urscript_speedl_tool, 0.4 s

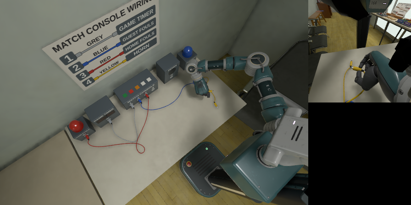R 315 953 454, 54 84 3, 6 0 -100, 1, tips 18 34 106, 19 56 108, 6 45 63, -10 43 56, -22 42 51. Base. Camera 1042, -4 92 38, 100 4 0

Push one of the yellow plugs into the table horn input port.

speedl(in_tool([-0.064, -0.033, -0.044, 0.56, -0.01, -0.92]), a=5)
rq_move(255)
set_thumb([0.000, 0.000, 0.000])
set_index([0.000, 0.000, 0.000])
set_middle([0.000, 0.000, 0.003])
set_ring([0.000, 0.000, 0.000])
set_little([0.000, 0.000, 0.000])
set_base([0.000, 0.000, 0.000])
